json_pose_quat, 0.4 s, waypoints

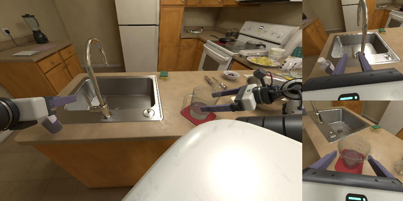R 195 -552 110, 79 0 -62, 0 -100 0, 128. L 560 -82 207, 59 -63 -50, -70 -71 6, 44. Camera 128 -63 457, 52 -57 -64, -74 -68 0
{"right": {"position": [0.195, -0.552, 0.110], "rotation": [0.001, -0.899, -0.002, -0.438], "gripper": 0.128}, "left": {"position": [0.560, -0.082, 0.207], "rotation": [0.216, 0.806, -0.315, 0.452], "gripper": 0.044}}

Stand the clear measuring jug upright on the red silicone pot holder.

{"right": {"position": [0.136, -0.553, 0.177], "rotation": [0.001, -0.899, -0.003, -0.438]}}
